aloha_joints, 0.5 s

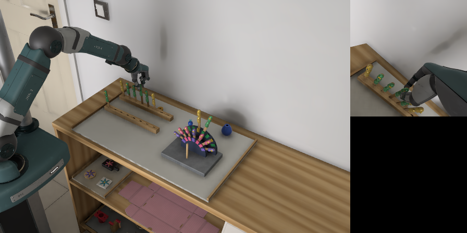R joints -88 40 87 17 0, 66 666 128, 0 0 -100, 3 100 0, 1, tips 15 34 124, 16 56 125, 7 43 73. Torso joints 596. Base. Camera 1011 -406 1075, -46 64 -62, 82 58 0
[-1.538, 0.691, 1.516, 0.293, 0.001, 0.01, 0.015, 0.034, 0.124, 0.016, 0.056, 0.125, 0.007, 0.043, 0.073, 0.596, 0.000, 0.000, 0.000]

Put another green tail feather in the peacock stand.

[-1.534, 0.608, 1.545, 0.344, -0.009, 0.00, 0.015, 0.035, 0.124, 0.016, 0.055, 0.125, 0.007, 0.043, 0.072, 0.596, 0.000, 0.000, 0.000]
